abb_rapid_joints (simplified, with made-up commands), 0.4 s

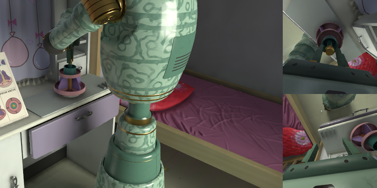R joints 57 51 -75 122 99 -110 107, 354 -212 212, 0 -1 -100, 6 100 -1, 80. L joints 53 1 -60 78 89 -129 140, 448 -14 196, -1 0 -100, 56 -83 0, 41. Torso joints 425. Base. Camera -647 1036 752, 48 -77 -43, -82 -57 11
T_ROB_R: MoveAbsJ [57.4,51.3,-75.1,122.2,99.4,-109.8,106.9], v10, fine, tool0;
T_ROB_R: g_MoveTo 80.1;
T_ROB_L: MoveAbsJ [52.7,1.2,-60.3,77.7,89.3,-128.6,140.1], v10, fine, tool0;
T_ROB_L: g_MoveTo 41.4;
Set_torso [425.4];
Set_base [0.0,0.0,0.0];

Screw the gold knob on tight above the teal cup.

T_ROB_L: MoveAbsJ [52.8,1.4,-60.3,77.9,89.6,-128.8,140.2], v10, fine, tool0;
T_ROB_L: g_MoveTo 2.5;
